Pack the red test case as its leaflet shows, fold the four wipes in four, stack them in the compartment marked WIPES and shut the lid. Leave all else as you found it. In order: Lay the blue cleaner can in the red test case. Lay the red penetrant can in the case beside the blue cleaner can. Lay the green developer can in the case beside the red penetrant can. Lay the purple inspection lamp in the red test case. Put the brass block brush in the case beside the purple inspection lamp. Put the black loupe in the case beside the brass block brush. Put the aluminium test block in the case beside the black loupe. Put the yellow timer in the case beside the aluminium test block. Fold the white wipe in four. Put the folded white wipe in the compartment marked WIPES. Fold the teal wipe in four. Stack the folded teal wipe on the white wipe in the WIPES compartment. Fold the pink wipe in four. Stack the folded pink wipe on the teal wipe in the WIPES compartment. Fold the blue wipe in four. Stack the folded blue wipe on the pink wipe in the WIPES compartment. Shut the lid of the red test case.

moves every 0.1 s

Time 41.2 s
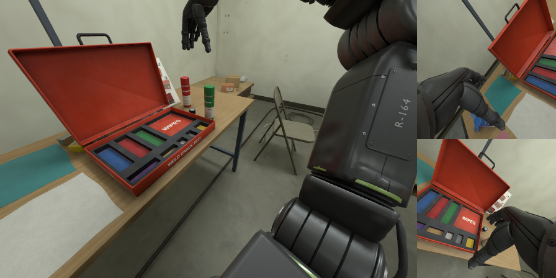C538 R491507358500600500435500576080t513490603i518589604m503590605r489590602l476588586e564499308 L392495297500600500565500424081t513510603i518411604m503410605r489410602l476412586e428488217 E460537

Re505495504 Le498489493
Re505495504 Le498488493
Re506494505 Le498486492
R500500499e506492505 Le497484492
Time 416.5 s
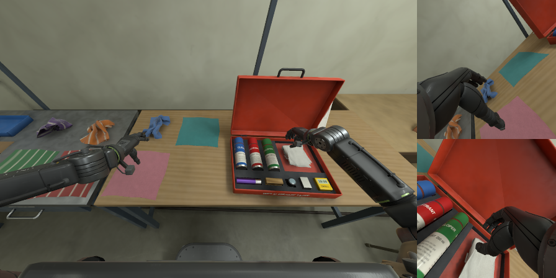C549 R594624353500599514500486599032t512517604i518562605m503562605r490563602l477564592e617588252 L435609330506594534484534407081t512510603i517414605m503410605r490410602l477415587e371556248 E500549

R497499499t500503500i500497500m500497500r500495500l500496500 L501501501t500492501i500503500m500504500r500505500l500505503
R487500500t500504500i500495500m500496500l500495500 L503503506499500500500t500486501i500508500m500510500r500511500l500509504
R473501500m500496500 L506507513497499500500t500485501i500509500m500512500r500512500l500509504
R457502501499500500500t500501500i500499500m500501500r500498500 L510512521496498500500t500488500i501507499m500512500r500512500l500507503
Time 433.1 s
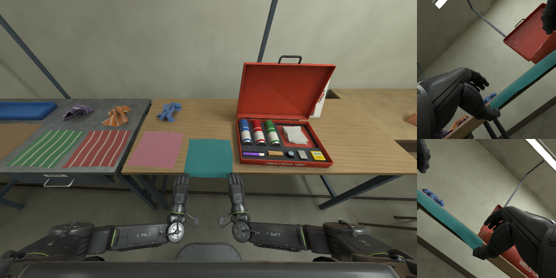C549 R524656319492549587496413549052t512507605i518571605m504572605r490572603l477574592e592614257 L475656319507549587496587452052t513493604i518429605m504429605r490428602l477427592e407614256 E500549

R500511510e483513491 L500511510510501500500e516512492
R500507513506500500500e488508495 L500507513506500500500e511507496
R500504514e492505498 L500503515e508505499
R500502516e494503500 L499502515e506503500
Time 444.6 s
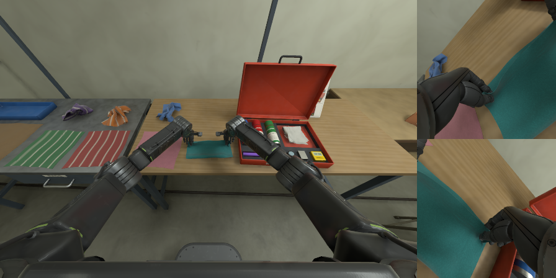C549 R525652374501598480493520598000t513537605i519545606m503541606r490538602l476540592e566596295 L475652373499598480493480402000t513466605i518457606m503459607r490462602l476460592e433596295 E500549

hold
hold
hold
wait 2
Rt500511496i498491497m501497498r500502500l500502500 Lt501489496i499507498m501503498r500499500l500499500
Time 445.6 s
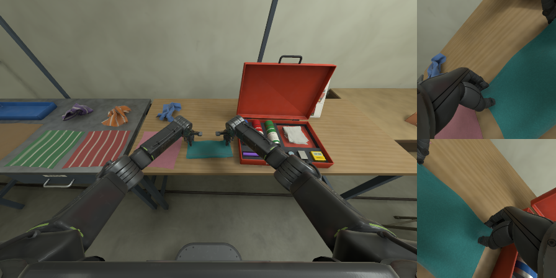C549 R525653374501598479493521598014t513526605i518553606m503553605r489554602l476555592e564595296 L475653374499598479493479402017t513475605i518445606m503446605r489447602l476445592e435595295 E500549

Rt500492499i500507499m500507500r501507500 Lt500507500i500495499r501493500l501494499
Rr500503500 Lm500498500l501496500
Rt500499500
Li500501500
hold
L500499499
R500498499
R500498499501500500500 L500498499501500500500
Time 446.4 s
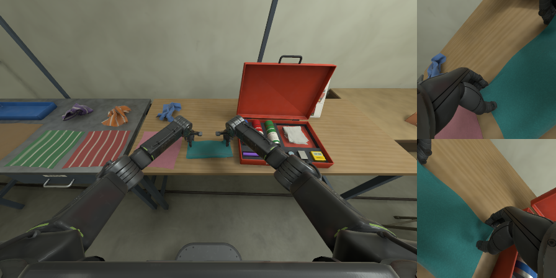C549 R525653374501598479493521598025t513521604i518558605m503558605r489558602l477559592e564595296 L475653374499598479493479402024t513479605i518443605m503443605r490442602l477440592e435595295 E500549

R500497500503500500500 L500498500503500500500
R500497500504500500500 L500497500505500500500
R500497501506500501500 L500497501506500500500
R499496502507500501500 L500496502507500500500
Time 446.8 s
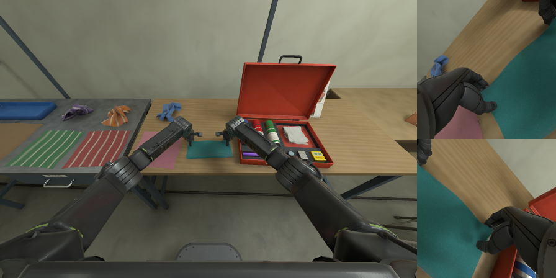C549 R525652375501598482493518598025t513521604i518558605m503558605r489558602l477559592e565596295 L475652374499598483493482402024t513479605i518443605m503443605r490442602l477440592e433596295 E500549

R500495503508500501500 L501495503508500499500
R499492504509500501500 L501493504508500499500
R500491504508500500500e507499499 L500491504508500499500
R499489504508500500500 L500489504508500500500e493499499
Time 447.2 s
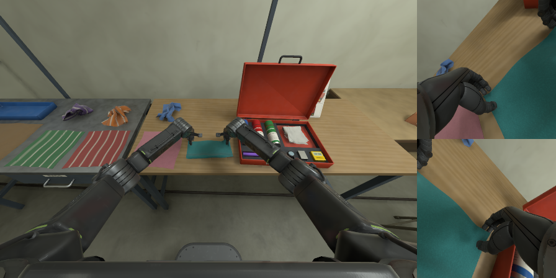C549 R524650377500600492493508599025t513521604i518558605m503558605r489558602l477559592e568597294 L475650376499600492493492401024t513479605i518443605m503443605r490442602l477440592e431597294 E500549

R500488503508500500500 L500487503508500500500
R500489501506500501500 L500488502507500500500
R500492500504500501500
hold
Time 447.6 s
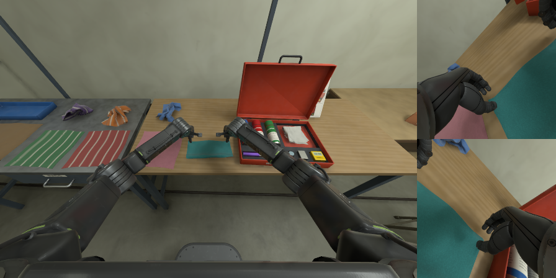C549 R524647378500600500493500600025t513521604i518558605m503558605r489558602l477559592e570596293 L475647378499600500493500400024t513479605i518443605m503443605r490442602l477440592e429597293 E500549

hold
hold
R498499496499498500500 L501499496499505500500
R496499493498496499500 L503499494498510501500
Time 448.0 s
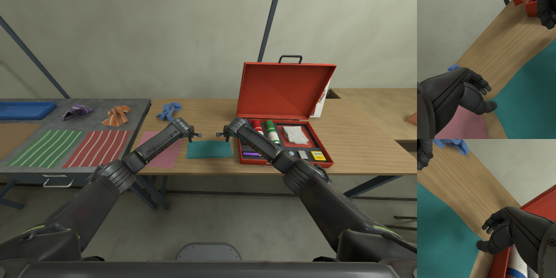C549 R524646378500600500492500600025t513521604i518558605m503558605r489558602l477559592e571596293 L475647377499600500491500400024t513479605i518443605m503443605r490442602l477440592e428597293 E500549

R493499489496493499500 L505499491496516502500
R492500487494491499500 L507500489495520502500
R491500485493489499500 L507500488495522502500
R491501484493489498500 L507500488495523502500
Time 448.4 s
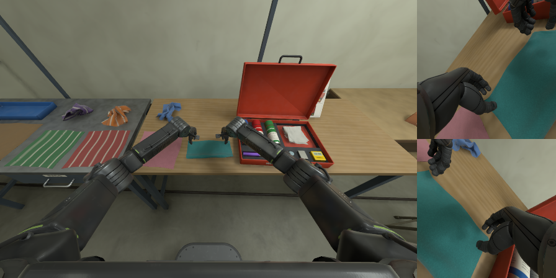C549 R521647374501600493482507598025t513521604i518558605m503558605r489558602l477559592e571596293 L477647374496600495469494405024t513479605i518443605m503443605r490442602l477440592e427596293 E500549

R491501484493489498500 L507500488495523502500
R491501484493489498500 L508500488494523502500
R491502486493490499500 L508500488494523502500
R492503488495491499500 L508500488494523502500
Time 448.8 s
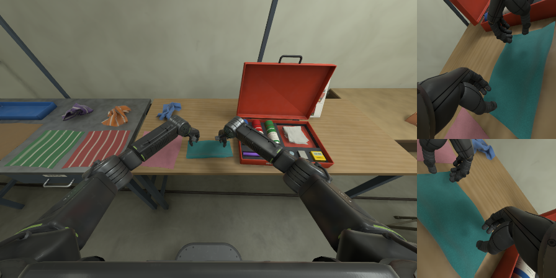C549 R519648369505599486470515594025t513521604i518558605m503558605r489558602l477559592e571596294 L480647370491599490446487417024t513479605i518443605m503443605r490442602l477440592e427594295 E500549

R495506491496494499500 L507502489495521502500
R498509494 L506504491496518501500
R499511497 L504507493497512501500
R500511498 L502511495
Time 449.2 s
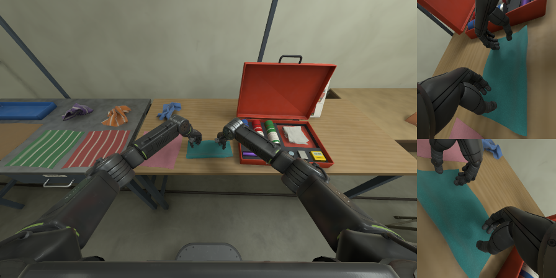C549 R518651367506598484467518593025t513521604i518558605m503558605r489558602l477559592e570596294 L481649368488598488431483429024t513479605i518443605m503443605r490442602l477440592e429593296 E500549

R499509499 L501512497
R500508499 L500512498
R500507499 L500510499
R500506498 L500509499
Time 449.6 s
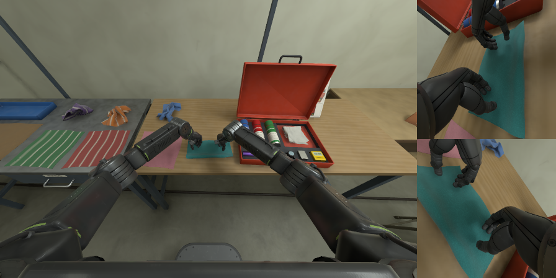C549 R518653367506598484467518593025t513521604i518558605m503558605r489558602l477559592e569597293 L481653367487598487431482430024t513479605i518443605m503443605r490442602l477440592e430594295 E500549

R500505498 L500507499
R500503499 L500505499
hold
hold
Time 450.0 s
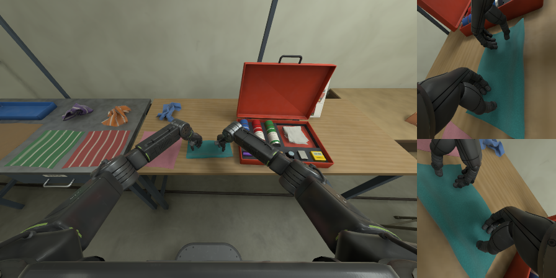C549 R518655367506598484467517593024t513521604i518558605m503558605r489558602l477559592e568597293 L481655368487598487431482430024t513479605i518443605m503443605r490442602l477440592e431595296 E500549

R500500499i499500500 Li500499500
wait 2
R500500500500497500500 L500500494500499500500
R501500501500495500500 L500500489500497500500i500498500
R500500502500493500500 L501500485500495500500e488503494
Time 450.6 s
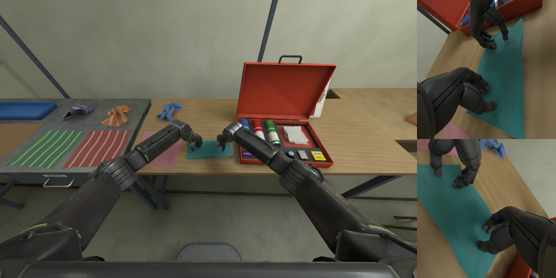C549 R518655368506598484464517592024t513521604i517557605m503557605r489558602l477559592e568597293 L482655367488598488431482429024t513479605i518443605m503443605r490442602l477440592e430595295 E500549

R500500503500492500500 L501500482500494500500
R499500504500490500500i501501500 L502500481500494500500
R498499504500489500500 L502500479500493500500
R497499504500488500500i501502501 L504500478500493500500i500500501
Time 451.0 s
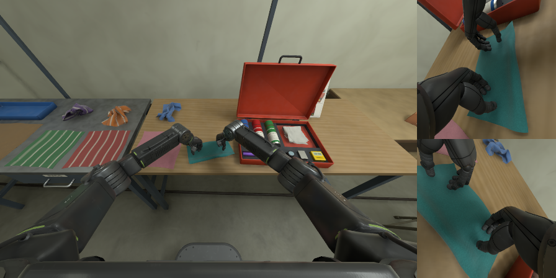C549 R517655369508598485454518587023t513521604i518557605m503557605r489558602l477559592e567596295 L482655360489599487437483424025t513479605i518442605m503443605r490442602l477440592e425597292 E500549

R496499504500488500500i500502501 L505500477500492500500
R495500504500487500500i500502501 L507501476499491500500
R494500504500487500500 L507501476499491500500
R492500504500486500500 L508501476499491500500
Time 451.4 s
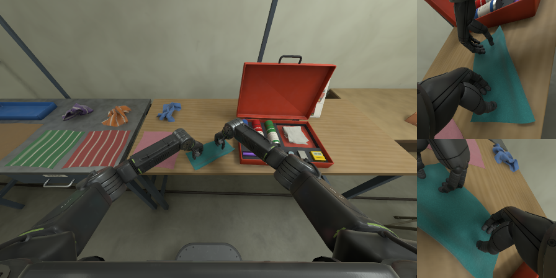C549 R516655371511598486441518579023t513521604i518556605m503558605r489558602l477559592e564594296 L484654353490599486445483418025t513479605i517442606m503443605r490442602l477440592e422600289 E500549

R491500504501486500500i500503500 L510501476500491500500
R490500503501486500500 L511501476500490500500
R489500501500486500500i500504500 L512501477500490500500i500501500
R489499500500486500500i500504501 L513501478499491501500
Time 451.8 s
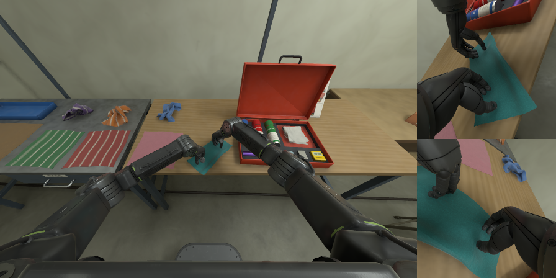C549 R512655372513598488429517568024t513521604i518557605m503557605r489558602l477559592e559593298 L488654346492599485454484413025t513479605i517442606m503443605r490442602l477440592e421603285 E500549

R488499499500486500500 L514501480499491501500
R488500498500487500500 L514501481499491500500i501501499
R487500498500487500500 L514501482499491500500
R487500497500488500500 L514501484500492500500
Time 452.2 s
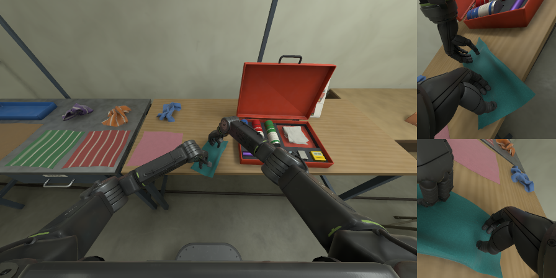C549 R508655372514598490420517557024t513521604i518557605m503558605r489558602l477559592e554591300 L493655340494599484463483409025t513479605i518442605m503443605r490442602l477440592e423606283 E500549

R488500496500488500500 L513501486500492500500
R488500495500489500500 L513501488500493500500
R490500494500490500500i499504501 L512500490499493500500
R490500494500492500500 L511501491499494501500i500502500
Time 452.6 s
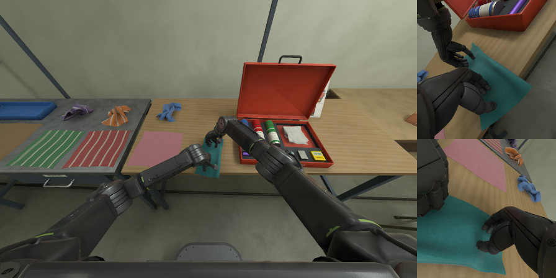C549 R505655371515599492413517546024t513521604i517557605m503558605r489558602l477559592e549589301 L497655337495599484471483406025t513479605i518442605m503443605r490442602l477440592e426608282 E500549

R492500495500493500500 L510501493500495501500
R494500496500495500500 L507501494
R497500497i501505500 Lm500499500
hold
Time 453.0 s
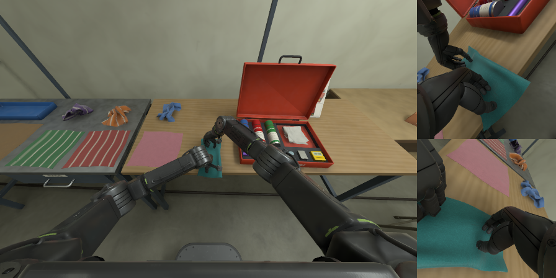C549 R503655370515599493411517541024t513521604i517557605m503558605r489558602l477559592e547589301 L499655335495599484475483405025t513479605i518442605m503442605r490442602l477440592e429609282 E500549

L501501499499500500500i499501500
hold
Ri500504501 L500501499
hold
hold
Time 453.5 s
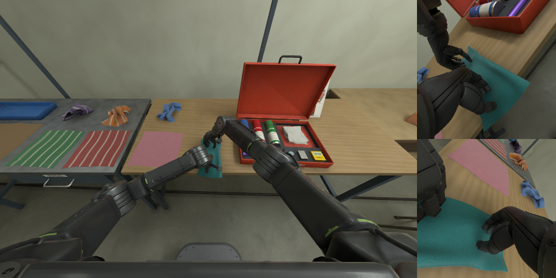C549 R503655370515599493410517541024t513521604i518558605m503558605r489558602l477559592e547589301 L499655335495599483475483405025t513479605i517442605m503442605r490442602l477440592e429609282 E500549

R501496499 L499497499e497495505
R501492498 L499494499i501501500e495491508
R501486498i500503501 L498488499e492486512
R501482497501502500500i500498500 L495483500501500500500i501500500e488483513
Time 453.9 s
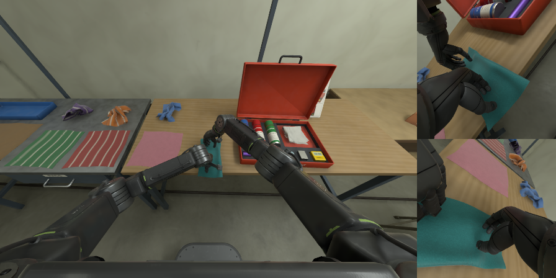C549 R503653370516598492411517541026t513521604i518562606m503558605r489558602l477559592e549589301 L499653335495598483475483405024t513479605i518443605m503442605r490442602l477440592e428607283 E500549

R502481495502504502500i500496499 L487481499503500499500i500499500e479480511
R503482491503508504500t500497500i500500499m500503500r500503500l500504500 L478481500506499499500e470479506
R505483486504512506500t500491500i500507500m500509500r500509500l500509500e540512490 L464482501509498498500e460481496
R506484483506516508500t500486500i500513500m500514500r500514500l500514500 L454483502511498497500
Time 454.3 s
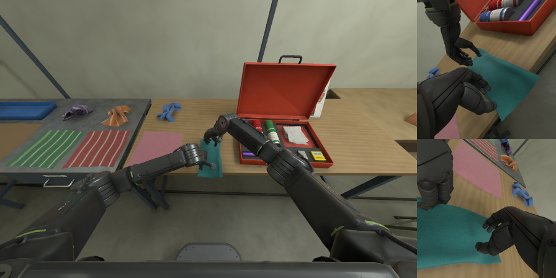C549 R504647368511599495415512551036t513515604i518564605m503564605r489564602l476566592e558592299 L490647336497600491476490404025t513479605i518442605m503442605r490442602l477440592e419601286 E500549

R507485480506518509500t500487500i500512500m500512500r500513500l501510500 L446484502513498497500
R507486479507519510500t500492500 L443484502514498497500
R506486478507519510500m500503500l501501500 L442484503514498497500
R506487478507519509500l500502500 L441484503514497497500
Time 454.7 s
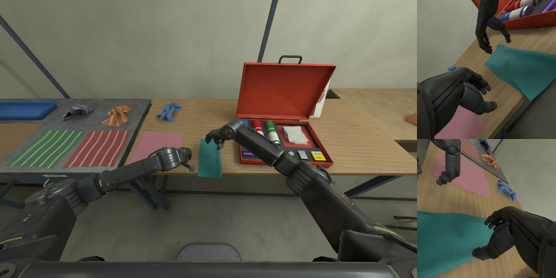C549 R505642362500600502427499568055t513505604i518573605m503573605r489574602l477574592e573597292 L472642337501600506478506403025t513479605i518442605m503442605r490442602l477440592e402596277 E500549

R504490475508519509500 L441484503515497497500
R502494473509519508500 L442484502515498497500m500501500e457474464
R499498470510518507500 L443485502515498497500e461472464
R497501468511518506500 L445485502514498497500
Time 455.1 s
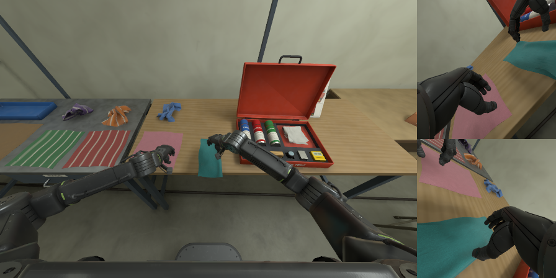C549 R506640354493599513443485581056t513505604i518573605m503573605r489574602l477574592e580604283 L453636339504597523481523405024t513479605i518442605m503443605r490442602l477440592e387589265 E500549

R496503466511518505500 L451487502512498498500
R495504465512518505500 L461489501510498498500
R495504465512518505500 L476493500507499499500
R495504465512519505500e489528457 L488496500
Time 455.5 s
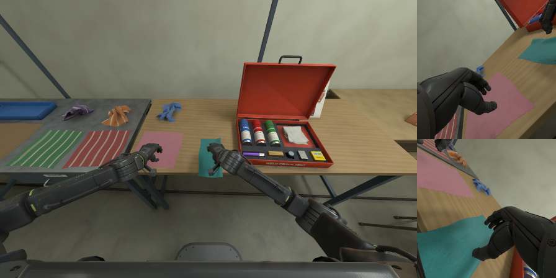C549 R504641343492596528462471588056t513505604i518573605m503573605r489574602l477574592e580614270 L441633340506594533483534407024t513479605i518442605m503443605r490442602l477440592e380582256 E500549

R495504465512519505500
R496504466513519505500
R496506466513517505500 L501500499
R497507467515515505500
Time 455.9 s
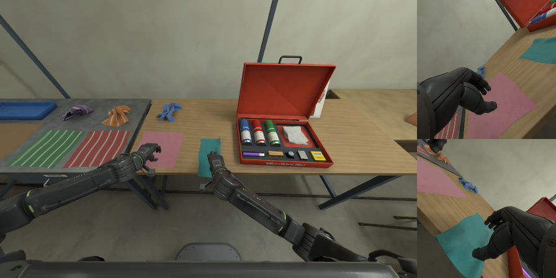C549 R503643333493590542483457589056t513505604i518573605m503573605r489574602l477574592e575623255 L440633341506594534483534408024t513479605i518442605m503443605r490442602l477440592e379581255 E500549

R498509469516511504500
R499510471519507504500
R500512473521503503500e501505466
R500514474522501502500e504502471
